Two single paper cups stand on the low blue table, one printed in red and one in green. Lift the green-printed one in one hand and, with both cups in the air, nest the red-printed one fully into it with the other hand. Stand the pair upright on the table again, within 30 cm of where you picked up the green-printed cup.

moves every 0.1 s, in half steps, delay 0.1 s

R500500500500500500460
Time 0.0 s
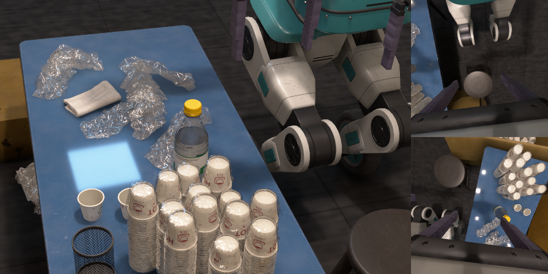C538 R539654511500600500406500465128e484588562 L615670535500600500594500535128e683618562

R498508504500500500460
R494522510502500500460
R486542520504502500500
R477562530506502500460
R475576538506502500470
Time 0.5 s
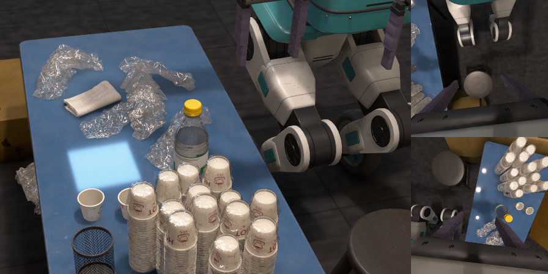C538 R537661514500600502406501465084e482592563 L615670535500600500594500535128e683618562

R475580540506502500500e468578513
R475580540506502500500e480534526
R473582539506502502500e489490532
R465582539506502502500e497466532
R457584537504502500500
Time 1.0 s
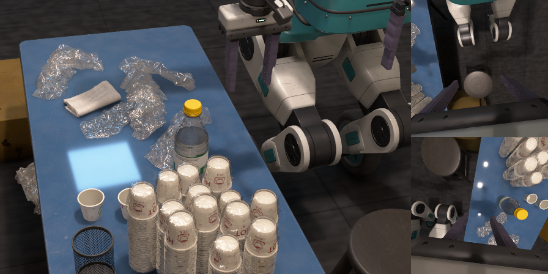C538 R531683525500600507406503467064e475604569 L615670535500600500594500535128e683618562

R449580531500504498500
R440574523494504498500
R428568515488504498500
R420558506484504496500
R412548496480502496500
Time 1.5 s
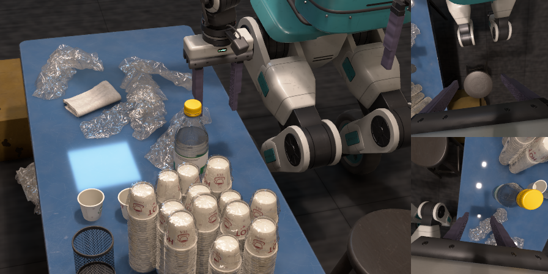C538 R515703532503600502405503470064e476593578 L615670535500600500594500535128e683618562

R408536486476502496500
R406528480472504495500
R407524472468506495500
R413522464468506495500
R423518457468508495500
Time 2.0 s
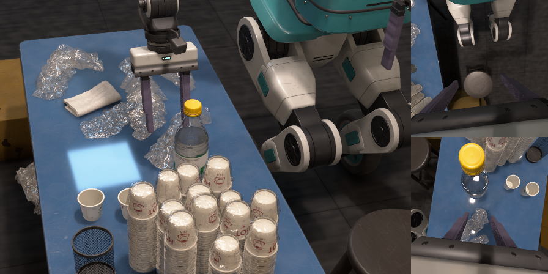C538 R489712527507597477404501473064e477588588 L615670535500600500594500535128e683618562

R439516451466512495500
R453516445468514495500
R467514439468514495500
R481512434470516495500
R491508432472518495500
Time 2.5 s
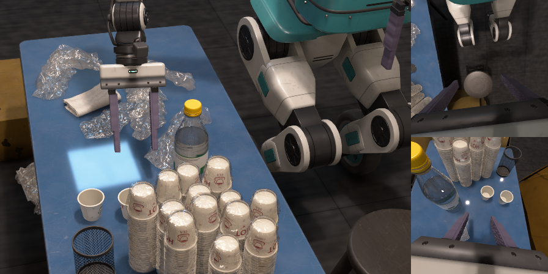C538 R476717512507585448401499485064e472599594 L615670535500600500594500535128e683618562

R501508434474518496500e507502422
R505506444476516498500e505514442
R503504460482512498500e503516464
R502502476490506498500e500512480
R502500490496502500500e500506492
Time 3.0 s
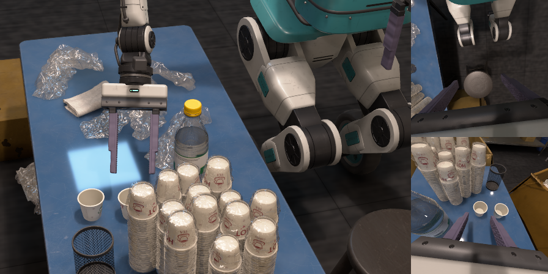C538 R476719498501573431400500498064e473603579 L615670535500600500594500535128e683618562

hold
R500500500
hold
R500502498
R500512492
R500524484
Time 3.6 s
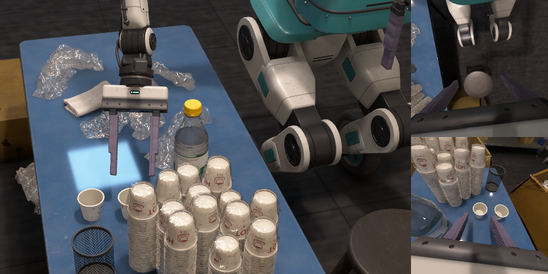C538 R476719497501572431400500499064e473603578 L615670535500600500594500535128e683618562

R500538476
R501544472
R500540474
R498532478500502500500
R498524484
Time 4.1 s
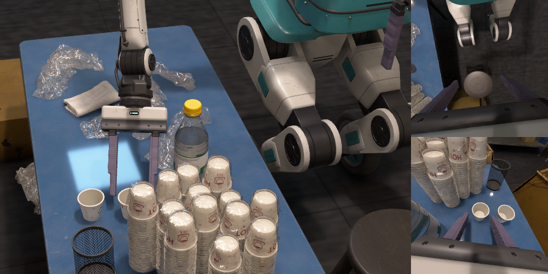C538 R476728490501572431400500499064e472613572 L615670535500600500594500535128e683618562

R500514488
R500506494
hold
R500500500
hold
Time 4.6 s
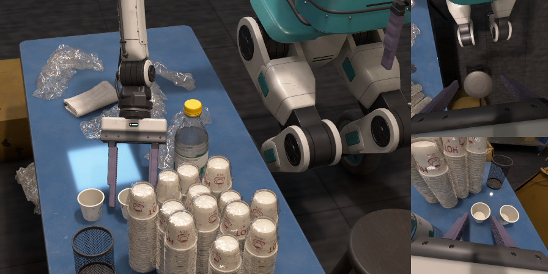C538 R476732488500572431400500499064e472617570 L615670535500600500594500535128e683618562

R500500500500500500478
R500500500
hold
hold
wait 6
R500488510 L496502500500496500460
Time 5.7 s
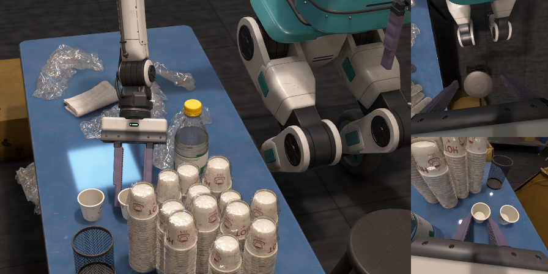C538 R476732488500572431400500499043e472617570 L615670535500600500594500535128e683618562

R500474524 L492506498502494502460e498490500
R499456542500498500500 L488508496502488502460e496486500
R501446558500494502500 L482510494502484504460e490488498
R505448574502486506500 L476516494504480504470
R510456586504478508500e505438556 L474518492504476504500
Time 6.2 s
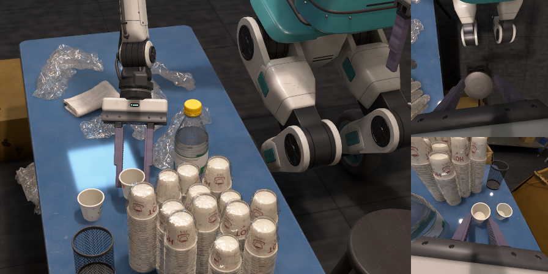C538 R476723496501572431400499498042e472607576 L612671534498600501590501543088e682616562

R514466590504472510500e507446556 L470518493504476506500
R518474590506468512500 L470518493502476506500
R522478586506466512500 L470520491502474506500
R528478581504466510500 L470518489504474506500
R543478569504466506500 L470518489504476506500
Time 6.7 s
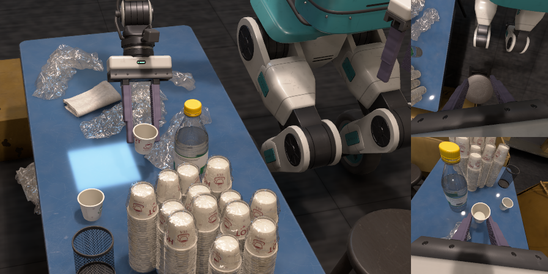C538 R481714520511575435405489472042e476591588 L605676532493600504578503563064e677619560

R555478555504464502500 L472520491504476506500
R567476537504464498500 L472520491504474506500
R578476523502464496500 L470518491504474506500
R592476510502464492500 L470518491504476504500
R600478498502466490500 L470518491504476504500
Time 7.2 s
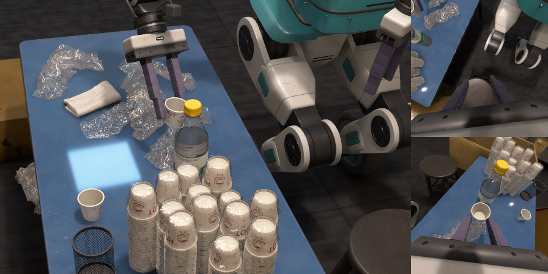C538 R497707533529577444419489442042e481581587 L597682530487599506560503580064e672623559

R602478492502466488500 L470518489502474506500
R604478490502466486500 L470518489502474506500
R604480490502468488500 L470518491504476506500
R606484490500468488500 L470518491504476506500
R606488490500470490500 L472518491504476506500
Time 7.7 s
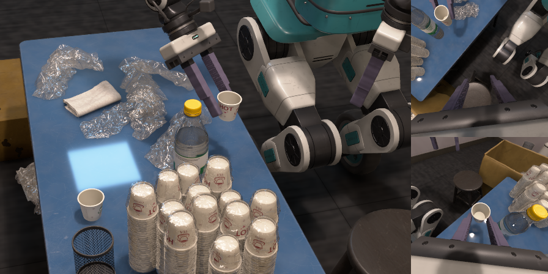C538 R525701531553574459441498419042e485578578 L588687527481598506540502592064e667626559

R606494490500472492500 L472518489504476506500
R602500490500472494500 L476516492502478504500
R602506492500472496500 L480512494502482504500
R602510492500476498500 L486508496502488502500
R600514490500478500500 L492506496500494502500
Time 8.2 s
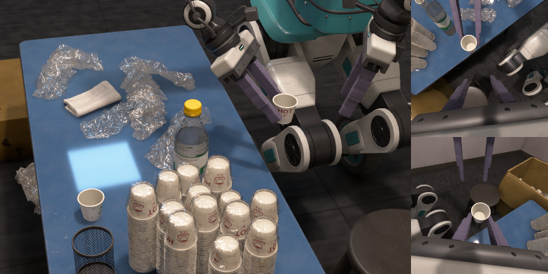C538 R553700528567571476465501406042e484585566 L581691525475597505519500598064e664630559

R592518490498480502500
R580520490498482504500 L500502500
R558516491498488502500 L500500500500500500500
R538512495498492500500 L500500500
R518504496
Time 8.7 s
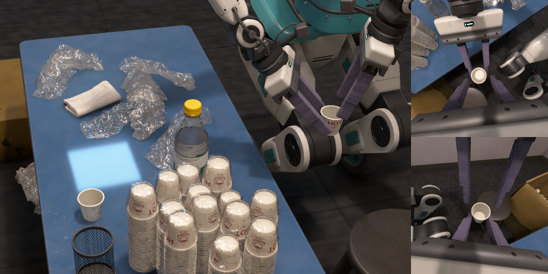C538 R576705525568572488482501402042e488597550 L580692525474597504517500599064e663630559

R506502498500500500500
R500500500
hold
hold
hold
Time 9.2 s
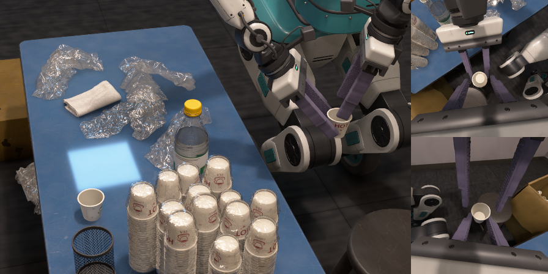C538 R579706525569572489484500401042e488598548 L580692525474597504517500599064e663630559

L498512500
L498524500
L498528500502500500500
L498526500
L498516502
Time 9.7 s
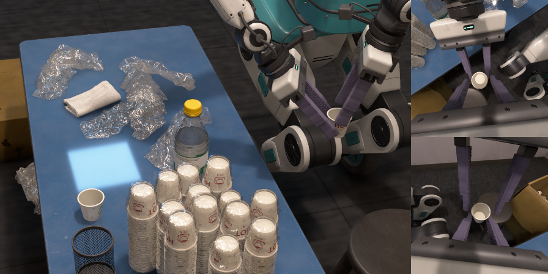C538 R579706525569572489484500401042e488598548 L580697525474597505517499599064e663632559

hold
hold
L502500500500498500481
hold
hold
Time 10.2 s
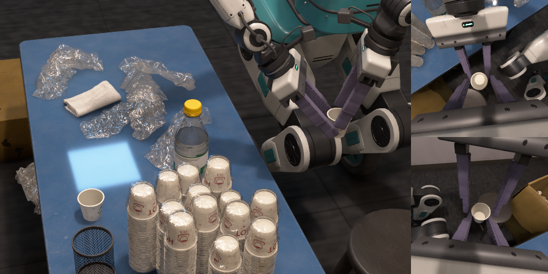C538 R579706525569572489484500401042e488598548 L580698525474597505516499599064e663633559

hold
hold
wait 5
R500500500500500500522
hold
hold
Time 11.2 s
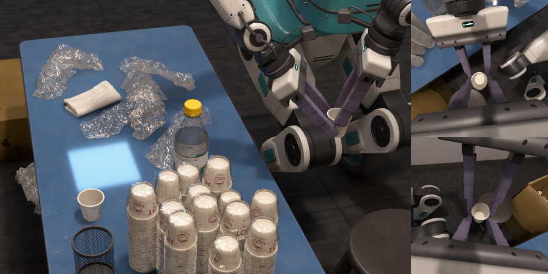C538 R579706525569572489484500401042e488598548 L580698525474597505516499599046e663633559

hold
hold
hold
R492502500 L500496500
R478508504 L500486498
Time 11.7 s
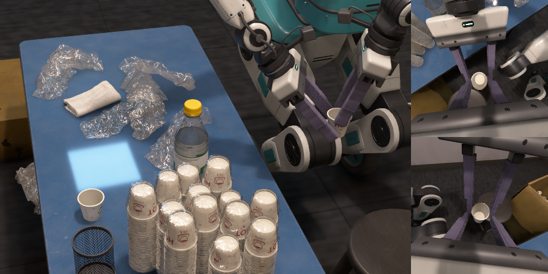C538 R579706525569572489484500401064e488598548 L580698525474597505516499599046e663633559

R458514507500502502500 L500472498
R434516513502504502500 L500460500
R416512518504510500500 L500452500498502500500
R408508522506516500500 L500450500
R403504526506520502500e493462542 L500458500
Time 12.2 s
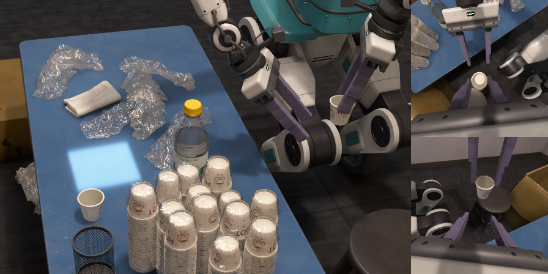C538 R562709529568572486478502402064e485595555 L580688525474597504517500599046e663629558

R399502526506520504500e503458534 L500472500
R400500522506520502500 L500484500
R400500518506522502500
R398500514504524502500
R398502508502524502500
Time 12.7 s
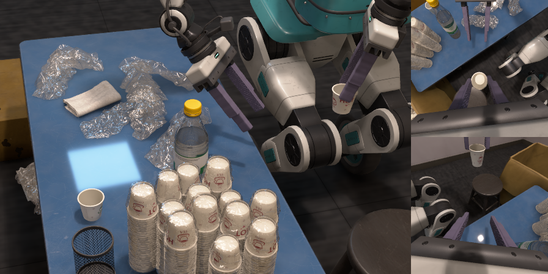C538 R535709535563574477459506409064e484586565 L580683525474597504517500599046e663625558

R396502500500524502500
R396502494498524502500
R396500488496524500500
R398502484496526500500
R398504476496528502500
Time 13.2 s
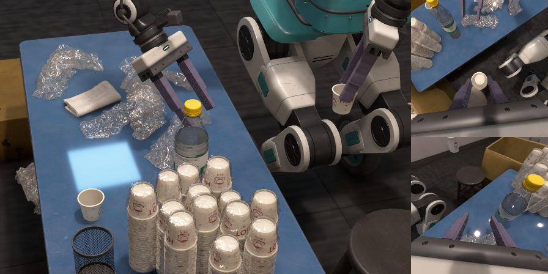C538 R506709535555574462439505421064e483585569 L580683525474597504517500599046e663625558

R401506466496530500500
R403510454494530500500
R409512444494532500500
R415514436494532500500
R421518428494532502500
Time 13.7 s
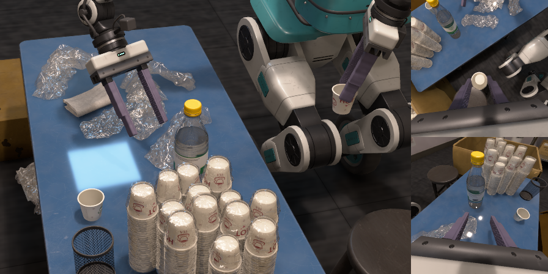C538 R480711524542571444419502441064e479592570 L580683525474597504517500599046e663625558

R427520421494534502500
R434520417496534500500
R440520419496532500500
R443520423496530500500
R453516437496524500500
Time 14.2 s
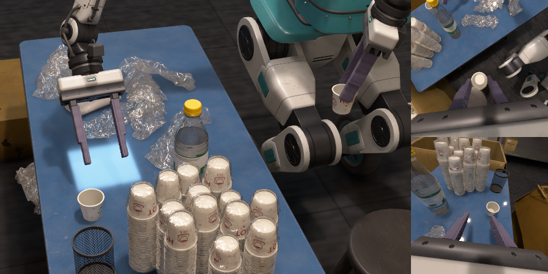C538 R461717503524569431405500467064e475603569 L580683525474597504517500599046e663625558

R469510455496516500500
R482504476498510500500
R492502490
hold
hold
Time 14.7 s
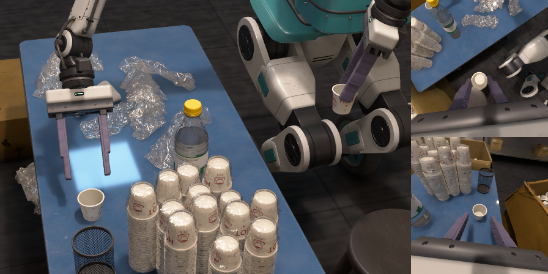C538 R454719494517567428403500478064e474609567 L580683525474597504517500599046e663625558

hold
hold
R502516492
R504532484
R506548474
R509552470498502502500
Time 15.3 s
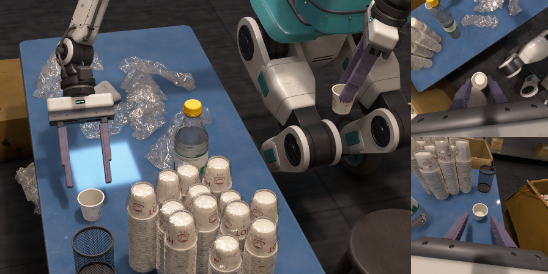C538 R455723492517567428403500477064e474613567 L580683525474597504517500599046e663625558

R509544472
R504526478
R502510486
R500504496
hold
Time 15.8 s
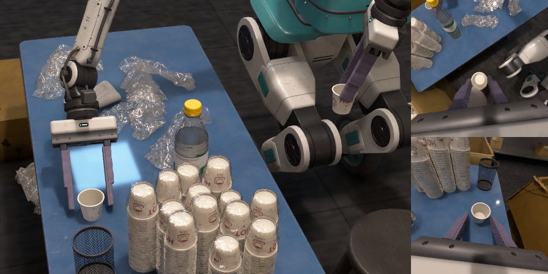C538 R457731486516567427402499478064e474623565 L580683525474597504517500599046e663625558

hold
R500500500500500500479
hold
hold
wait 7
R498486512
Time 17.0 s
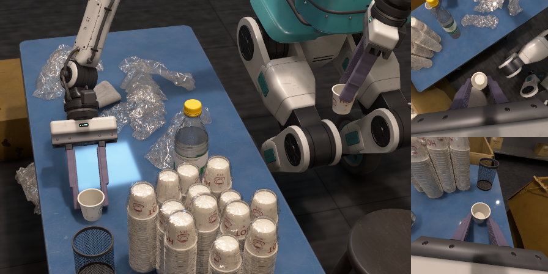C538 R456732486516567427402499478043e474623565 L580683525474597504517500599046e663625558

R496472526
R497452546500498500500
R507440562500492500500
R527442575502484500500
R550454581502478500500
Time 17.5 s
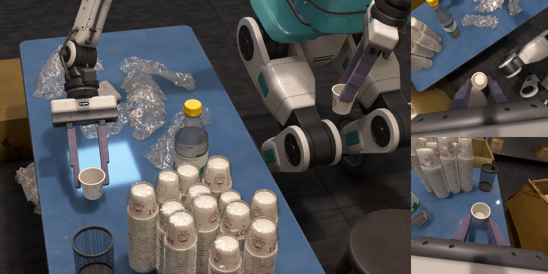C538 R457722496517567428403499476043e474611567 L580683525474597504517500599046e663625558

R566464583500474502500
R574468581500470502500
R581470578500468500500
R587474574502466500500
R593478568502464500500e518462496
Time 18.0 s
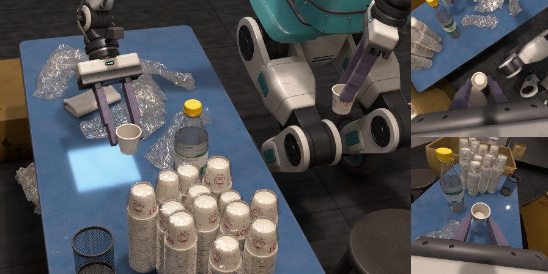C538 R474711517532568434411497454043e478595570 L580683525474597504517500599046e663625558

R599480560502462500500
R605484550500462500500
R611488538500462500500
R613494528502462500500
R614496518502462498500
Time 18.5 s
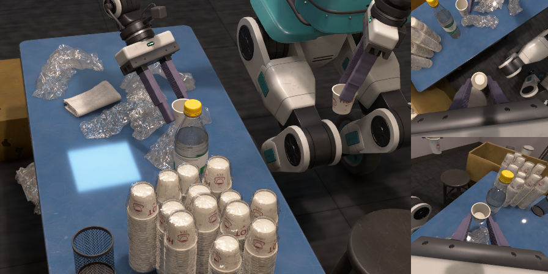C538 R502706532551569449431497427043e482586570 L580683525475597504517500599046e663625558

R614498512502462498500
R612500506502466498500
R612500500502470498500
R612498496500472498500
R610498492500476498500
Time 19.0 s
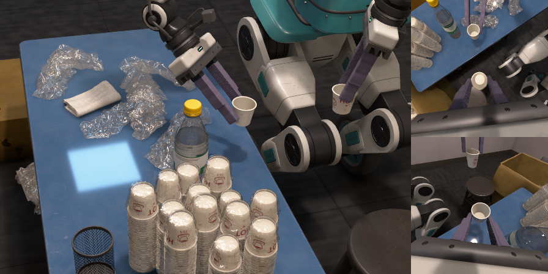C538 R533706534566569469459499409043e484585567 L580683525474597504517500599046e663625558

R608498488502480498500
R606498482502482498500
R604498478500484498500
R600500478500488498500
R592498478500490498500
